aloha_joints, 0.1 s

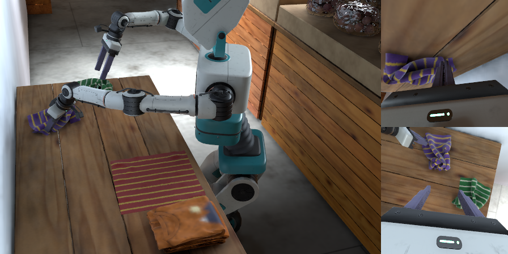R joints 110 38 -95 86 -83 77 -159, 591 -166 982, 34 18 -92, 46 -89 0, 90. L joints 88 5 -101 34 -89 51 -166, 764 84 818, 51 -16 -84, 30 95 0, 2. Torso joints 263. Base. Camera 99 1638 1864, 3 -85 -53, -100 -7 6
[1.537, 0.086, -1.761, 0.586, -1.561, 0.883, -2.900, 0.02, 1.916, 0.668, -1.660, 1.494, -1.445, 1.348, -2.781, 0.70, 0.263, 0.000, 0.000, 0.000]

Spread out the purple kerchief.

[1.568, 0.117, -1.766, 0.643, -1.563, 0.917, -2.855, 0.02, 1.916, 0.668, -1.659, 1.495, -1.445, 1.349, -2.780, 0.70, 0.262, 0.000, 0.000, 0.000]
